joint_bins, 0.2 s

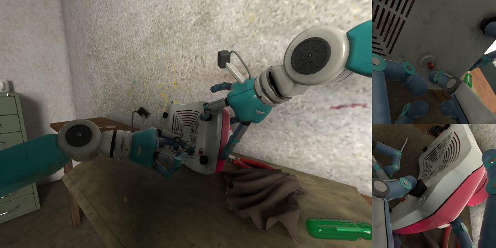R joints 90 1 -71 62 79 -29 105, 482 290 161, 19 85 -50, 92 -33 -21, 57, tips 0 -36 123, 75 0 122, 0 34 123, -84 0 118. L joints -15 37 10 128 77 -33 143, 427 328 88, 84 -50 -19, 14 -14 98, 6, tips 0 0 123, 19 0 91, 0 -19 91, -19 0 91. Torso joints 312. Head 44 12. Camera 146 65 234, 70 68 -21, 69 -72 0

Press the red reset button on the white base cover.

128 128 128 128 128 128 128 86 128 128 128 128 128 128 128 128 128 128 128 128 132 127 125 125 125 128 129 13 128 128 128 128 128 128 128 128 128 128 128 128 128 128 128
